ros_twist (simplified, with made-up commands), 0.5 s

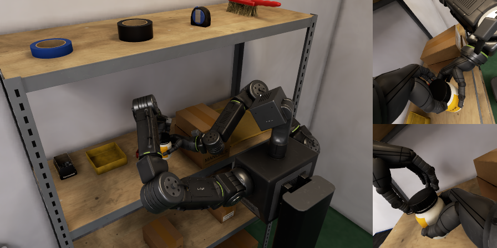R 347 308 155, 24 91 -35, 97 -25 0, 58, tips 13 4 105, 18 74 105, 3 75 105, -10 75 102, -23 72 92. L 345 305 211, 0 0 -100, -60 80 0, 53, tips 13 -7 104, 18 -72 105, 3 -73 105, -11 -66 102, -23 -67 92. Camera -482 768 853, 70 -48 -53, -57 -82 0

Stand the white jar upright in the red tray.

right_twist: {linear: {x: 0.001, y: 0.001, z: 0.000}, angular: {x: 0.00, y: 0.00, z: 0.00}}
right_gripper: {position: 0.043}
right_thumb: {thumb_x: 0.000, thumb_y: 0.000, thumb_z: 0.000}
right_index: {index_x: 0.000, index_y: 0.000, index_z: 0.000}
right_middle: {middle_x: 0.000, middle_y: 0.000, middle_z: 0.000}
right_ring: {ring_x: 0.000, ring_y: 0.000, ring_z: 0.000}
right_little: {little_x: 0.000, little_y: 0.000, little_z: 0.000}
left_twist: {linear: {x: 0.002, y: -0.002, z: -0.001}, angular: {x: 0.00, y: 0.02, z: 1.49}}
left_gripper: {position: 0.076}
left_thumb: {thumb_x: 0.000, thumb_y: 0.025, thumb_z: 0.000}
left_index: {index_x: -0.001, index_y: -0.021, index_z: 0.000}
left_middle: {middle_x: 0.000, middle_y: -0.024, middle_z: 0.000}
left_ring: {ring_x: 0.000, ring_y: -0.030, ring_z: 0.000}
left_little: {little_x: 0.000, little_y: -0.028, little_z: -0.006}
